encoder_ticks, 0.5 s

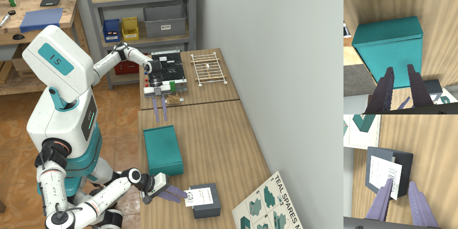R joints 112 66 -122 126 -134 52 -19, 538 -261 85, 70 9 -71, -70 -9 -71, 32. L joints 95 60 -83 113 -68 68 -27, 443 130 160, 12 -56 -82, 98 20 0, 27. Torso joints 280. Base. Camera 579 -938 1212, -6 72 -69, 100 3 -5
3319,2802,656,3482,523,2634,1832,32,3132,2732,1099,3332,1272,2817,1744,27,280,0,0,2048

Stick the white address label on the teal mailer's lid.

3330,2737,662,3396,580,2609,1807,32,3132,2732,1098,3332,1272,2816,1743,27,280,0,0,2048
